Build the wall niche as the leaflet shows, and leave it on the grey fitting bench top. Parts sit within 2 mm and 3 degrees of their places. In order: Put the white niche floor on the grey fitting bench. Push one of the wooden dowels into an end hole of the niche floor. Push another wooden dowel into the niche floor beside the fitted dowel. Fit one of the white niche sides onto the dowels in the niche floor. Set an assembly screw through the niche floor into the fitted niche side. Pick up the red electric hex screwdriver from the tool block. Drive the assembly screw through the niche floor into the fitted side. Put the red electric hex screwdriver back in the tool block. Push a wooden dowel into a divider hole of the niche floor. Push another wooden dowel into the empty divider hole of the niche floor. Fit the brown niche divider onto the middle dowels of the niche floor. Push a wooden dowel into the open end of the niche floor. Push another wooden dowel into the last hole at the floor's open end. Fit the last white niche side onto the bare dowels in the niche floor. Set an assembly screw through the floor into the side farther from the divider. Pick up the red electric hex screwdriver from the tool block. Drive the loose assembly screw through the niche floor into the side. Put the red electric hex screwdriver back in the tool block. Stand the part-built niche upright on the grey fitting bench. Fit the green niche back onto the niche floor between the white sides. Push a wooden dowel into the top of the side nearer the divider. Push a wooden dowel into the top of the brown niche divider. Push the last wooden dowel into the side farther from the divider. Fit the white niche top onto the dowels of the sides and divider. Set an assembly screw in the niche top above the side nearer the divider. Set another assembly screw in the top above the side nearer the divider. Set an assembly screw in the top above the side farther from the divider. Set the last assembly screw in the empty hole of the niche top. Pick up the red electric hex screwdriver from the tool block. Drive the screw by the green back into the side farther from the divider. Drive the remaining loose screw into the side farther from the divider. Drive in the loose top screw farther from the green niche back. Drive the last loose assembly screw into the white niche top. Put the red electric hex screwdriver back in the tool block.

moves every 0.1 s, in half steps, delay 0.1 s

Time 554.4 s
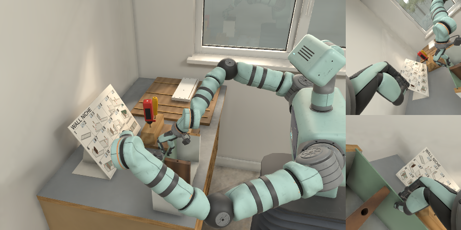C531 R485684478498600502402497522000t514525604i520538604m505538604e552612528 L460635422488591541524542413000t518463567i514460605m505463563e525650377

Rt500498500i501504501m500503500
Rt499492500i502518501m500514501
Rt499493501i501521500m500515502
Rt499496501i501518500
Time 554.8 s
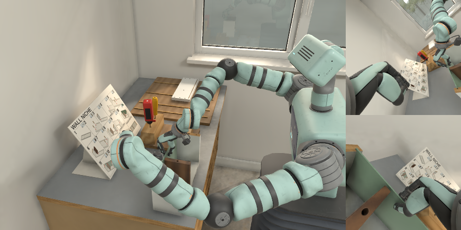C531 R485684478498600501402497522007t513522604i520542605m505543604e552612528 L460635422488591541524542413000t518463567i514460605m505463563e525650377

Rt500501501i500506500m500506501
Rt500504500
Rt500505500
hold
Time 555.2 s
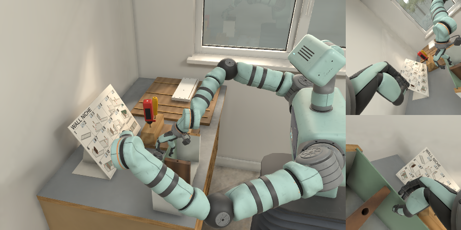C531 R485684478498600502402497522024t513520605i520557605m505555605e552612528 L460635422488591541524542413000t518463567i514460605m505463563e525650377

hold
R502478501
R502458501
R504448501
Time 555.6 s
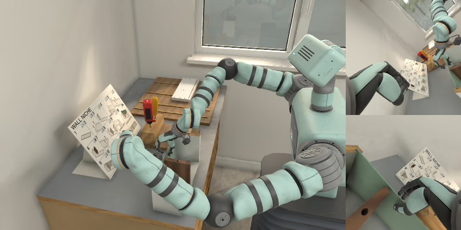C531 R485682478498600501402497522020t513523605i520556605m505555605e553612528 L460635422488591541524542413000t518463567i514460605m505463563e525650377

R505448505
R507460527500494500500
R512478555501490498500
R517490579499490498500
